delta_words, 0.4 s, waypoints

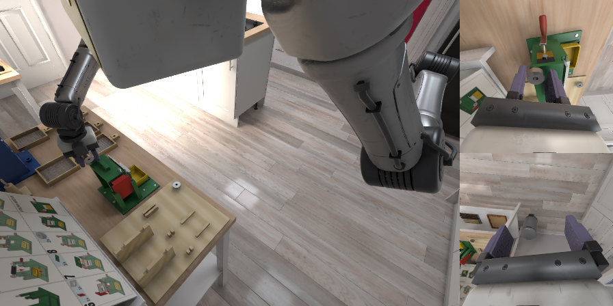R 476 407 518, -2 100 7, 91 4 -41, 94. L -450 561 505, 0 100 0, 85 0 53, 35. Base. Camera 721, 2 72 69, 100 -3 0

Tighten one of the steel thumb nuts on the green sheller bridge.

R right 0 L left 1 up 10 ccw 27
